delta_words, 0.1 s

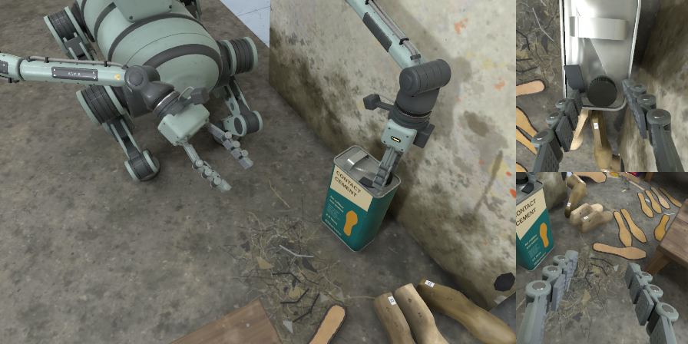R -54 591 477, 68 56 -48, -58 0 -82, 60. L 267 639 513, 0 100 0, 59 0 81, 52. Camera 915, -1 78 63, 100 1 0

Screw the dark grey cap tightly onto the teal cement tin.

R right 0 tipaway 0 L left 2 up 19 near 1 open 8
